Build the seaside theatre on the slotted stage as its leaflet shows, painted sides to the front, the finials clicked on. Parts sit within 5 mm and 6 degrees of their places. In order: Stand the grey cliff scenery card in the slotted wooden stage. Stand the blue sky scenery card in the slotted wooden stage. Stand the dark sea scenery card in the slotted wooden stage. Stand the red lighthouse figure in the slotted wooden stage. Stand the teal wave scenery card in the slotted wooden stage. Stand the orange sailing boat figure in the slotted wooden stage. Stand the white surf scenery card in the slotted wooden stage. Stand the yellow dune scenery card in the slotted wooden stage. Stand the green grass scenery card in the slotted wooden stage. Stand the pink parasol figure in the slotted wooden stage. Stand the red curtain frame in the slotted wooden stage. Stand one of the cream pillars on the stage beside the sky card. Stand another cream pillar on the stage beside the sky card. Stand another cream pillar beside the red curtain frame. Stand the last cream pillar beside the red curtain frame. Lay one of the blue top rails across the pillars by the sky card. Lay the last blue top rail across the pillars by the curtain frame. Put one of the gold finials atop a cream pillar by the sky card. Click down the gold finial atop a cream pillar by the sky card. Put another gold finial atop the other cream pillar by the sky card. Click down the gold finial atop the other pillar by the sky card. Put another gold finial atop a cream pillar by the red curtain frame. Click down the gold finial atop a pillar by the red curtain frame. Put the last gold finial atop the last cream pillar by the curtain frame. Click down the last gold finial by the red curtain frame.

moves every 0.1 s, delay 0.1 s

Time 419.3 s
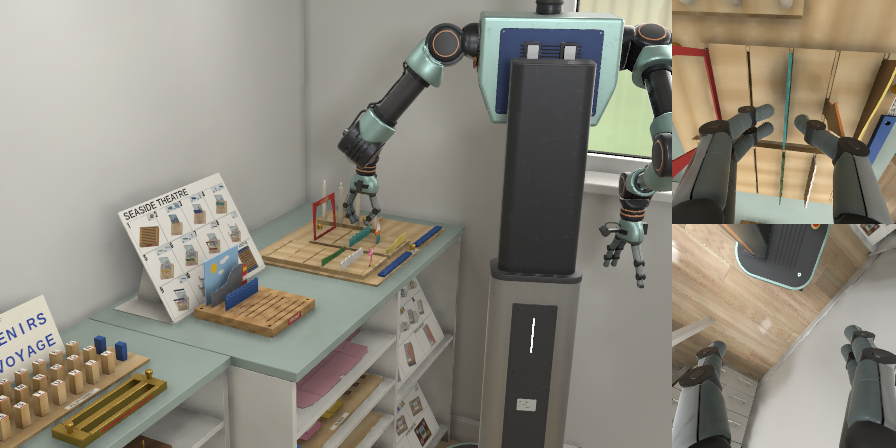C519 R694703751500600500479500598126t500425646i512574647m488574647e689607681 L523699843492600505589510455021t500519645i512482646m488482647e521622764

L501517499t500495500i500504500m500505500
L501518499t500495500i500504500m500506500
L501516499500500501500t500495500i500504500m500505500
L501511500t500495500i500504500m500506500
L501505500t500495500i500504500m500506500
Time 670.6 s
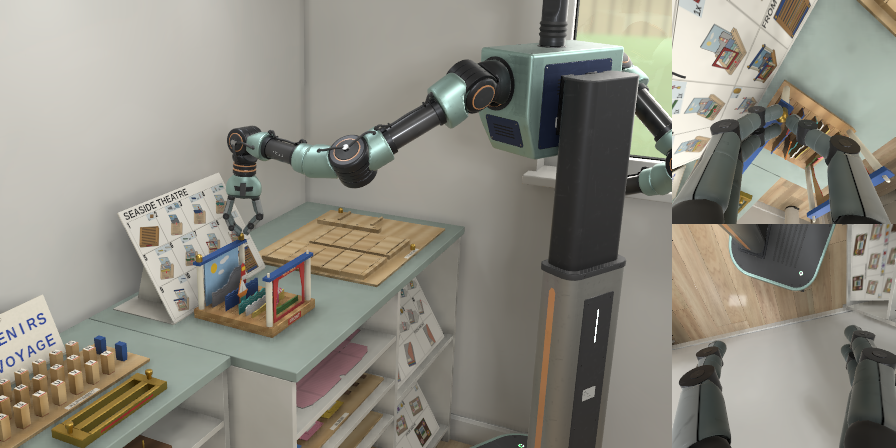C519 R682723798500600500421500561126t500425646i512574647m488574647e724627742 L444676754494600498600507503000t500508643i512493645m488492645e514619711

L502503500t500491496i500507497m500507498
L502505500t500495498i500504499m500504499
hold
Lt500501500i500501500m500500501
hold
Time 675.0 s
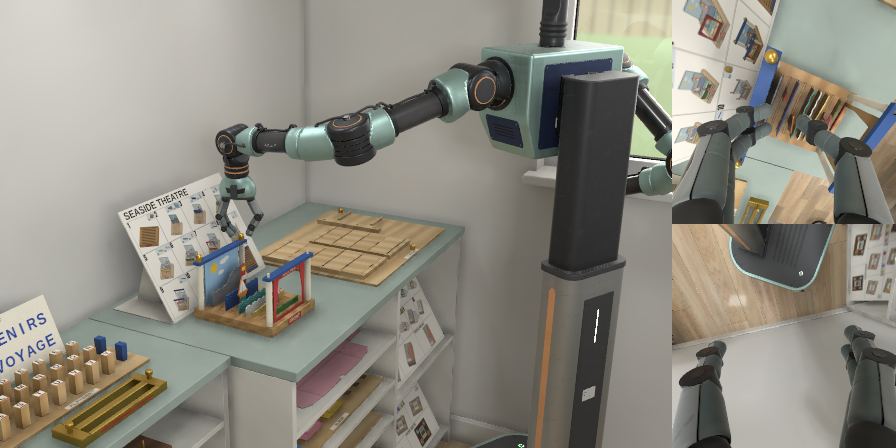C519 R682722798500600500421500561126t500425646i512574647m488574647e724627742 L445670732503599512598500480027t500522646i512479647m488479646e513597689

L502499492
hold
hold
hold
B500500499
B502500493
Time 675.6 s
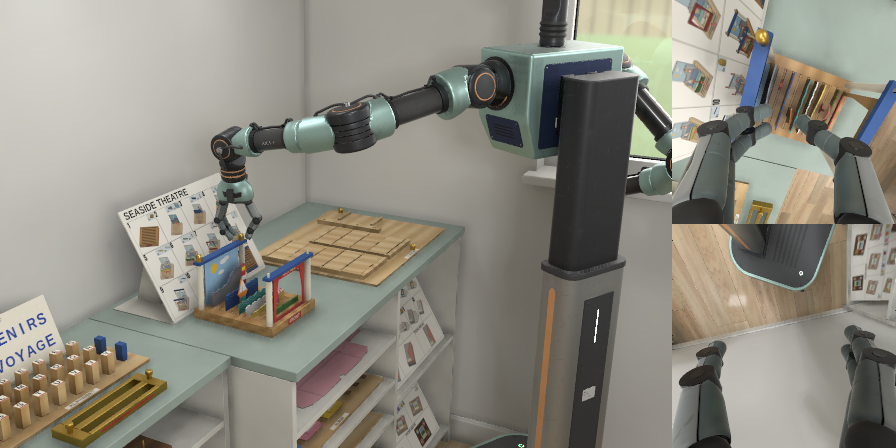C519 R682723798500600500421500561126t500425646i512574647m488574647e724627742 L445670729504599514597499477027t500522646i512479647m488479646e513595689

B505499483
B509498471
B512498461
B514498451
B517497442
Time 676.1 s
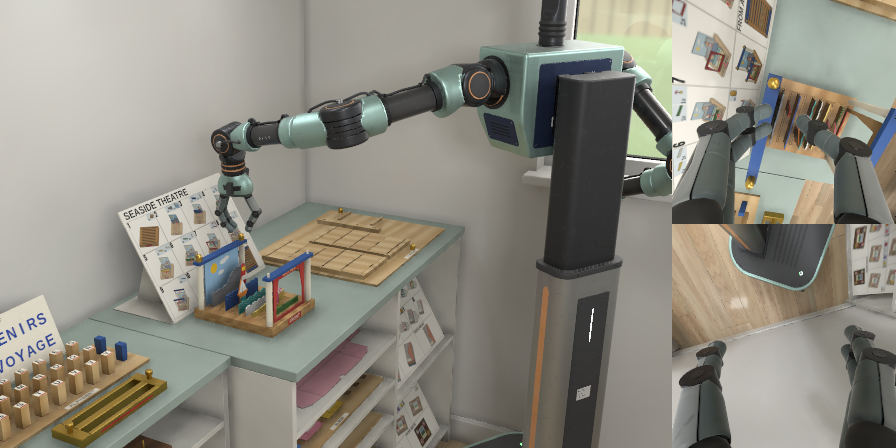C519 R686723797500600500427500568126t500425646i512574647m488574647e721627737 L443670751506599513595499468027t500522646i512479647m488479646e505595708

B519496435
B521495427
B522495423
B523495420
B524495417
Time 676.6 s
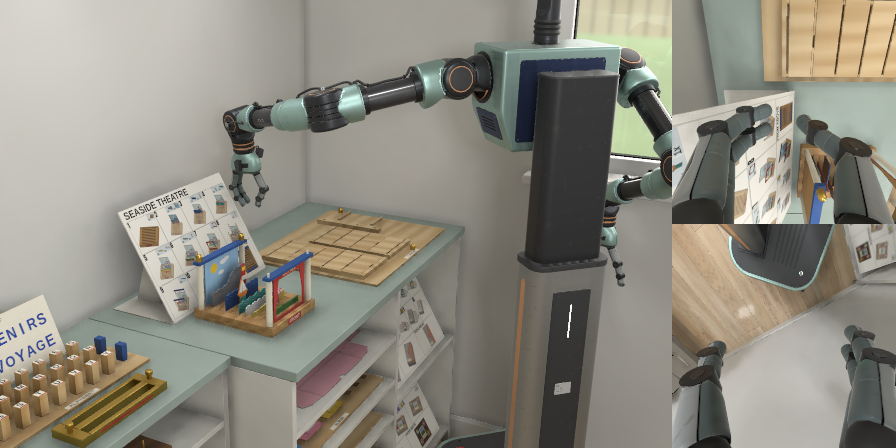C519 R694723795500600500446500584126t500425646i512574647m488574647e714627727 L448670812509599511583499445027t500522646i512479647m488479646e498595756

B524494418
B524494420
B522495423
B521496427
B519496432
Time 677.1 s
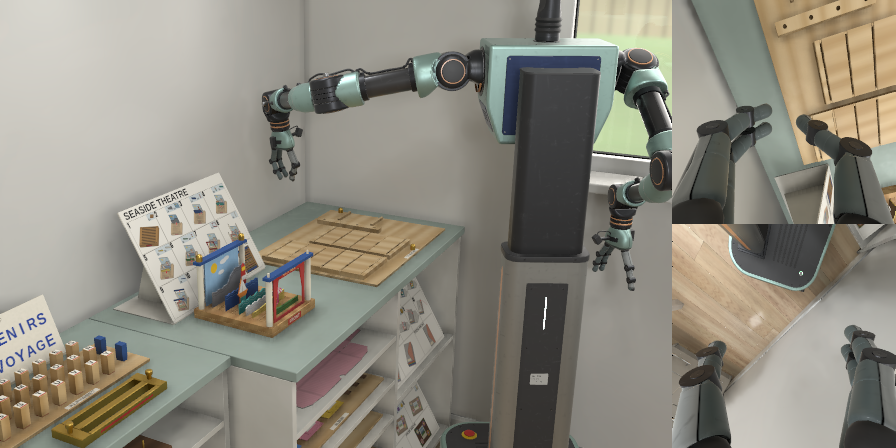C519 R704723790500600500473500596126t500425646i512574647m488574647e702627719 L473670877512599508564499423027t500522646i512479647m488479646e504595808

B518496440
B515497449
L501498498501500500500 B513498457
B509498467
B506499479
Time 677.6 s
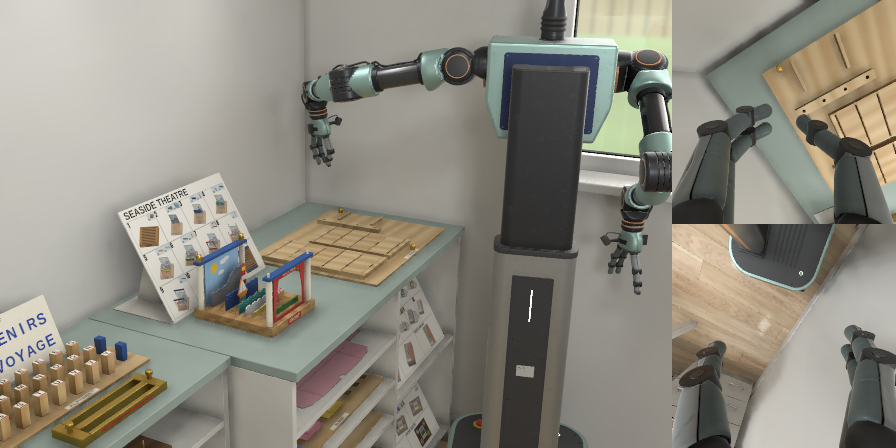C519 R709723785500600500492500600126t500425646i512574647m488574647e694627716 L499670915513599506548499412027t500522646i512479647m488479646e515594839

B503500490
hold
hold
hold
hold
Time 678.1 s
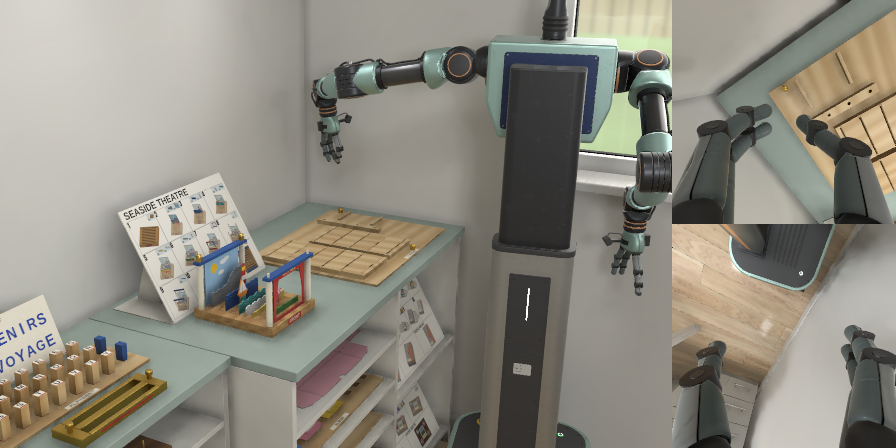C519 R709722784500600500495500600126t500425646i512574647m488574647e693627715 L503670920514599506545499411027t500522646i512479647m488479646e516594842

hold
L503508500500500501500
L505520500500501502500
L508535501500502505500
L509544502500503507500
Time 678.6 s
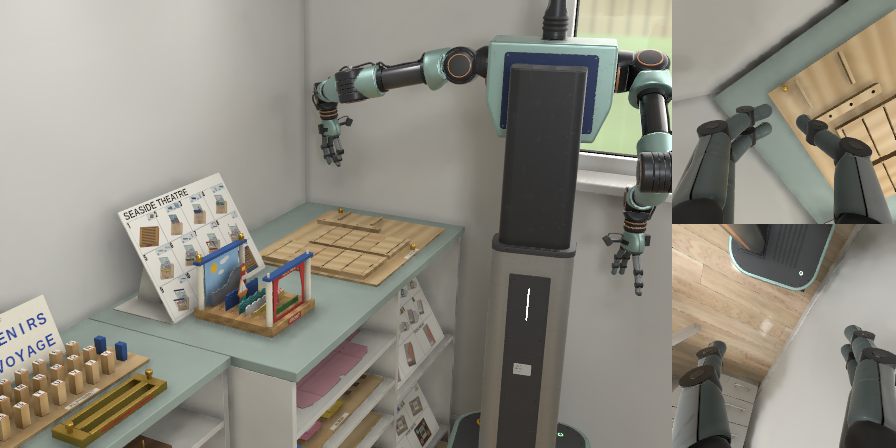C519 R709723784500600500495500600126t500425646i512574647m488574647e693627716 L504675920512599506545500410027t500522646i512479647m488479646e518603842

L511550503501503508500
L511549503501503508500
L510541502500503507500
L508530501500502505500
L504517500
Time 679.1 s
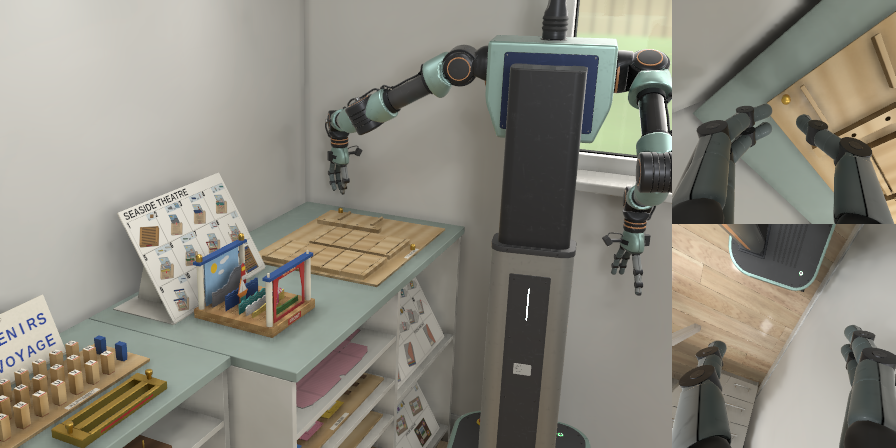C519 R709723784500600500495500600126t500425646i512574647m488574647e693627715 L509700922500600506539505408027t500522646i512479647m488479646e529621844

L501506499
L501500499501500501500
L501499499
hold
hold
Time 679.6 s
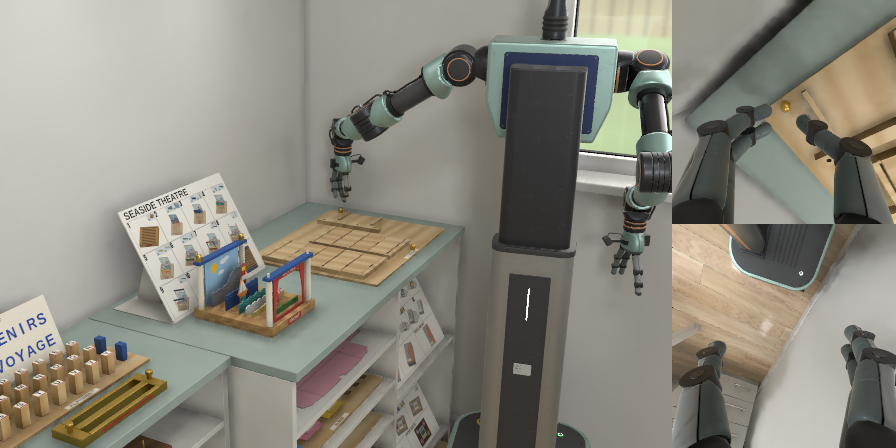C519 R709723784500600500495500600126t500425646i512574647m488574647e693627716 L509703921498600506539507408027t500522646i512479647m488479646e530623844

hold
hold
L501505499
L501513499
L501519499
L500521499
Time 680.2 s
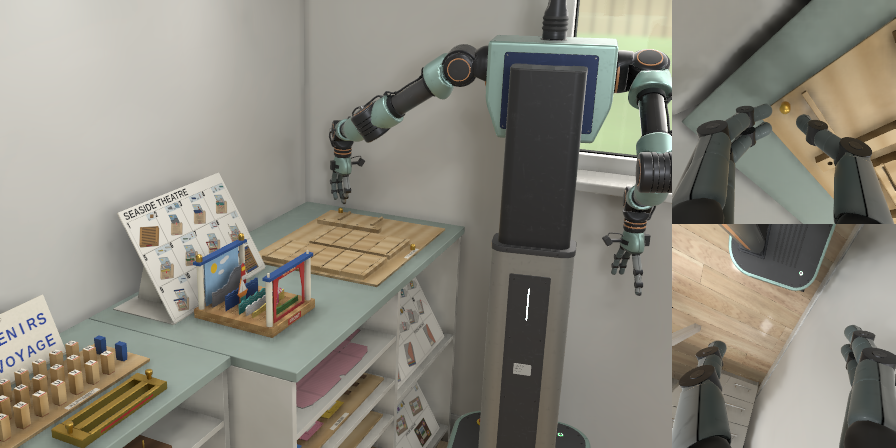C519 R709723784500600500495500600126t500425646i512574647m488574647e693627716 L509707921498600506539507408027t500522646i512479647m488479646e533625845

L500518499
L501514499
L501506499
hold
L500499499
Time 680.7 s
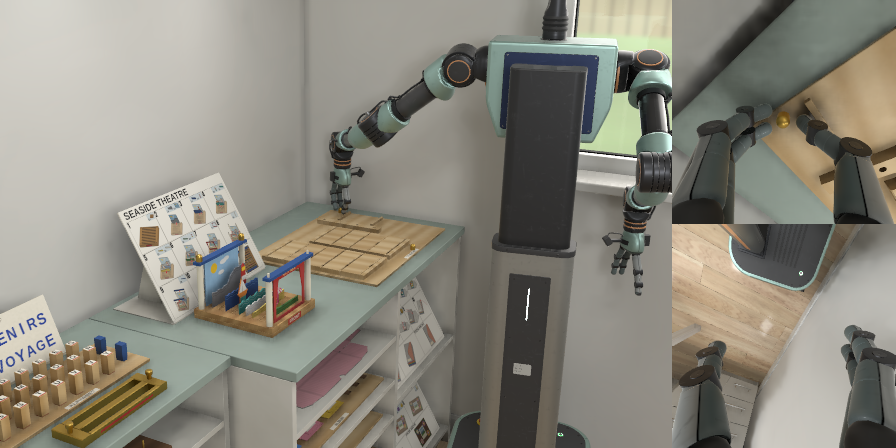C519 R709723784500600500495500600126t500425646i512574647m488574647e693627716 L509714921498600506539506408027t500522645i512479647m488479646e536628848

L500499499500501500500
hold
hold
Lt500496500i500504500m500504500
L500499499t500495500i500505500m500505500
Lt500495500
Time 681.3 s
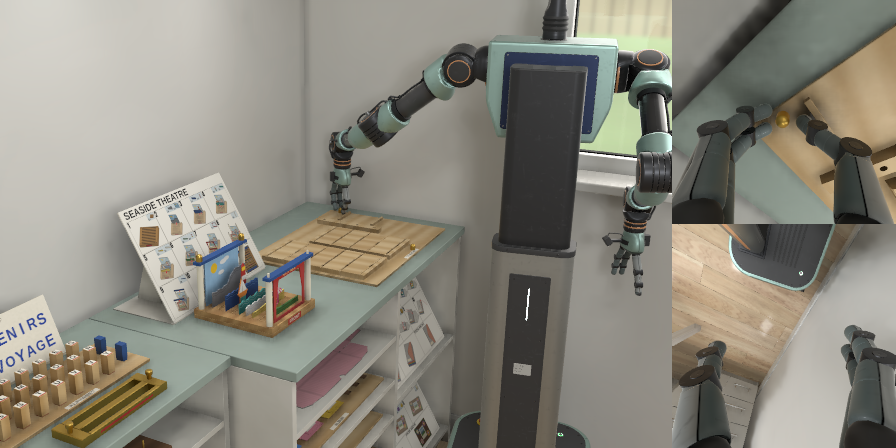C519 R709723784500600500495500600126t500425646i512574647m488574647e693627716 L509714921498600506538506408023t500521645i512480647m488481646e536628848

Lt500495500i500505500m500505500
Lt500495500i500505500m500505500
Lt500495500i500505500m500505500
Lt500495500i500505500m500505500
Lt500499500i500505500m500505500
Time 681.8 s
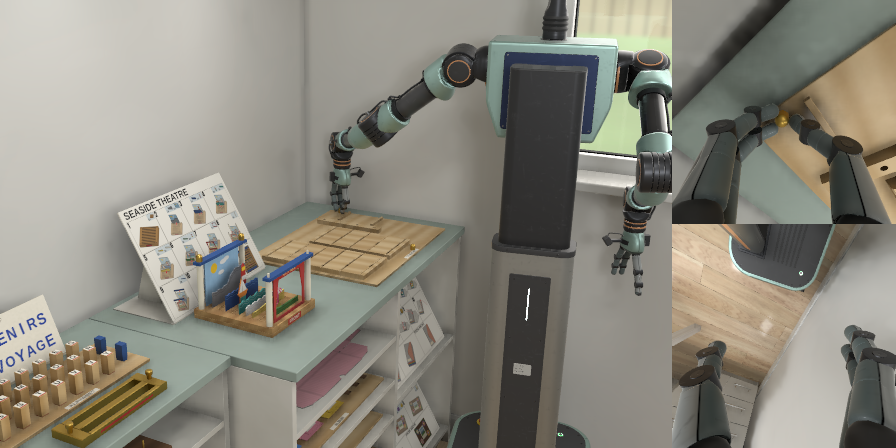C519 R709723784500600500495500600126t500425646i512574647m488574647e693627716 L509714921498600506538506408009t500513646i512487647m488488647e536628848

Lt500499499i500501499m500501499
Lt500495498i500503498m500502498
Lt500491497i500505498m500504498
L501498499t500490496i500506498m500505498
L501494499i500507497m500506498
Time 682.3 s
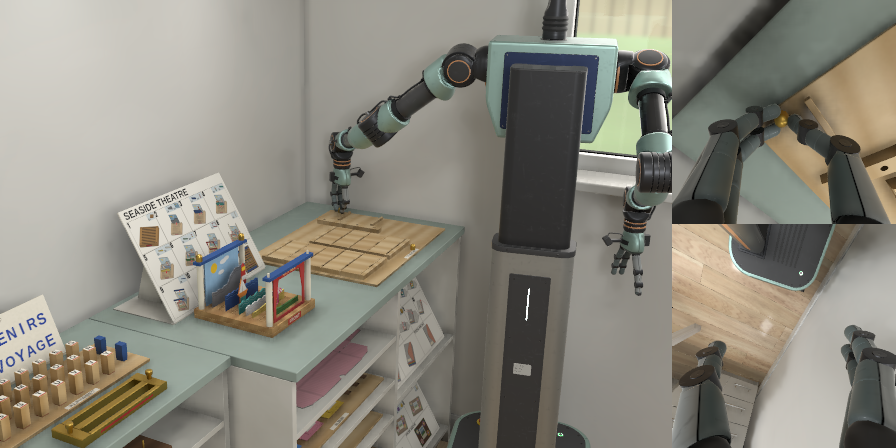C519 R709723784500600500495500600126t500425646i512574647m488574647e693627716 L509714921498600506538506408006t500511645i512488647m488489646e536628848

L501489499i500508497
L501486499t500493497
L501483499
L502476499499505499500
L504469498498510498500
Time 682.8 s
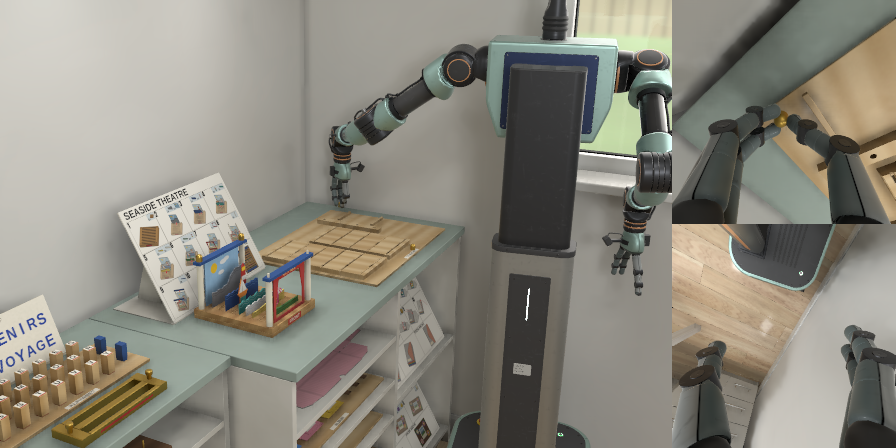C519 R709723784500600500495500600126t500425646i512574647m488574647e693627716 L509707921499600506536506407006t500511645i512488647m488489646e532624845

L507465498498514497500
L509465497498516497500
L511464497499518496500
L511466497499518496500
L511466497498518496500
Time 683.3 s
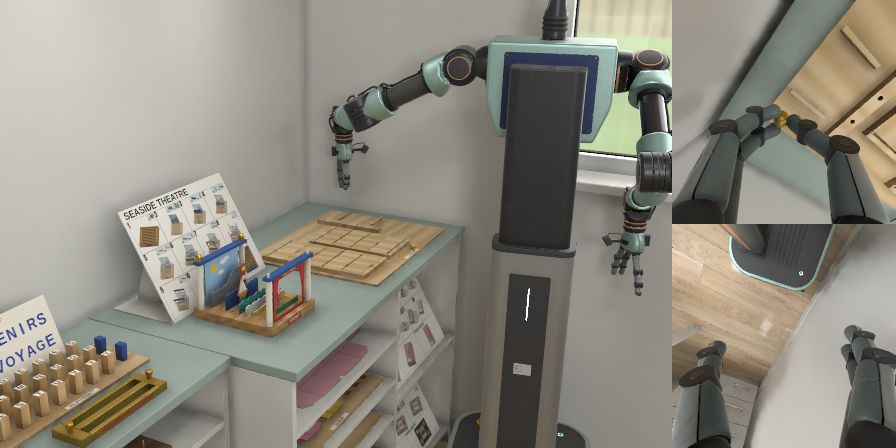C519 R709723784500600500495500600126t500425646i512574647m488574647e693627716 L514689920505600503508502400006t500511645i512488647m488489646e523613841

L510467496498517496500
L510466497499516496500
L509467497499515496500
L508472497499511497500
L507479498500507497500
